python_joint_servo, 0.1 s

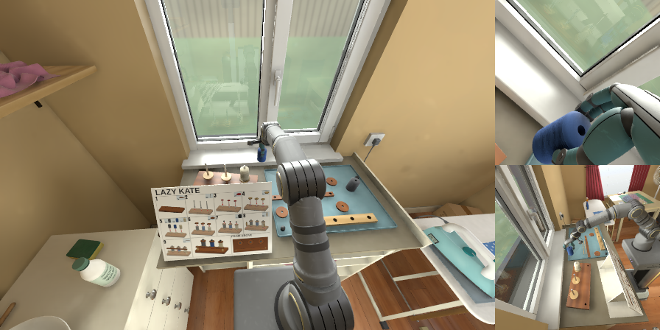R joints -11 37 -11 72 3 34 5, 655 42 194, 1 0 -100, 100 -5 1, 39, tips 12 12 104, 18 64 105, 3 63 105. Torso joints 588. Base. Camera 22 154 717, 72 -5 -69, -6 -100 0
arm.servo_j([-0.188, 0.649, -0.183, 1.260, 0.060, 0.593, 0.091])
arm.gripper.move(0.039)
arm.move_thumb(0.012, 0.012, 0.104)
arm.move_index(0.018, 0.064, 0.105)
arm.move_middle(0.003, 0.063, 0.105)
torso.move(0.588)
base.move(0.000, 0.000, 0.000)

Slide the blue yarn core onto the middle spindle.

arm.servo_j([-0.326, 0.655, -0.205, 1.186, 0.008, 0.677, 0.196])
arm.gripper.move(0.024)
arm.move_thumb(0.013, 0.027, 0.102)
arm.move_index(0.017, 0.054, 0.103)
arm.move_middle(0.003, 0.058, 0.104)
